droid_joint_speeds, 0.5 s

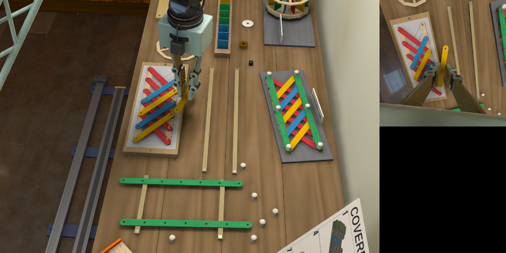R joints -58 44 98 0 38 -12, 455 689 93, 1 0 -100, 94 -33 0, 17. Torso joints 155. Camera 554 -378 1079, -6 68 -73, 100 8 0

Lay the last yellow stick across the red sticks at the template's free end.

[-0.23, 0.10, -0.23, 0.01, 0.13, 0.82, 0.92, 0.000]
